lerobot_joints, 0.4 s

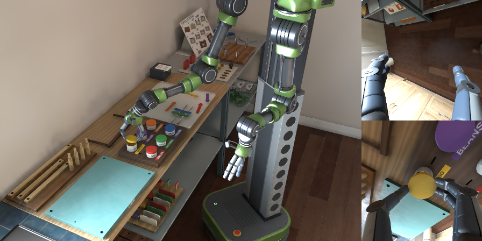R joints -7 17 69 -23 -42 -144, 668 -174 102, 16 2 -99, -95 28 -15, 49, tips 0 -33 145, 12 34 147, -12 33 146. L joints 26 -17 121 5 -109 6, 385 358 166, 50 24 -83, -69 -46 -55, 126, tips 0 75 145, 12 -74 147, -12 -74 147. Torso joints 816. Base. Camera 1135 1395 1305, -36 -75 -56, -90 43 0
{"right_j1.pos": -7.2, "right_j2.pos": 17.3, "right_j3.pos": 69.1, "right_j4.pos": -22.6, "right_j5.pos": -41.6, "right_j6.pos": -144.2, "right_grip.pos": 39, "right_thumb_x.pos": 0.0, "right_thumb_y.pos": -33.2, "right_thumb_z.pos": 144.6, "right_index_x.pos": 11.5, "right_index_y.pos": 33.6, "right_index_z.pos": 146.5, "right_middle_x.pos": -11.5, "right_middle_y.pos": 33.0, "right_middle_z.pos": 146.4, "left_j1.pos": 26.0, "left_j2.pos": -17.3, "left_j3.pos": 120.6, "left_j4.pos": 4.8, "left_j5.pos": -109.1, "left_j6.pos": 6.3, "left_grip.pos": 100, "left_thumb_x.pos": 0.0, "left_thumb_y.pos": 75.2, "left_thumb_z.pos": 145.4, "left_index_x.pos": 11.5, "left_index_y.pos": -74.1, "left_index_z.pos": 146.5, "left_middle_x.pos": -11.5, "left_middle_y.pos": -74.1, "left_middle_z.pos": 146.5, "t1.pos": 816.1, "forward.pos": 0.0, "left.pos": 0.0, "turn_left.pos": 0.0}

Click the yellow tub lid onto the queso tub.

{"right_j1.pos": -7.4, "right_j2.pos": 15.8, "right_j3.pos": 69.7, "right_j4.pos": -25.1, "right_j5.pos": -38.4, "right_j6.pos": -141.5, "right_grip.pos": 27, "right_thumb_x.pos": 0.0, "right_thumb_y.pos": 2.9, "right_thumb_z.pos": 129.6, "right_index_x.pos": 11.5, "right_index_y.pos": 2.6, "right_index_z.pos": 136.5, "right_middle_x.pos": -11.5, "right_middle_y.pos": 3.0, "right_middle_z.pos": 136.4, "left_j1.pos": 26.0, "left_j2.pos": -17.3, "left_j3.pos": 120.6, "left_j4.pos": 4.8, "left_j5.pos": -109.1, "left_j6.pos": 6.3, "left_grip.pos": 100, "left_thumb_x.pos": 0.0, "left_thumb_y.pos": 75.2, "left_thumb_z.pos": 145.4, "left_index_x.pos": 11.5, "left_index_y.pos": -74.1, "left_index_z.pos": 146.5, "left_middle_x.pos": -11.5, "left_middle_y.pos": -74.1, "left_middle_z.pos": 146.5, "t1.pos": 816.0, "forward.pos": 0.0, "left.pos": -0.1, "turn_left.pos": 0.0}
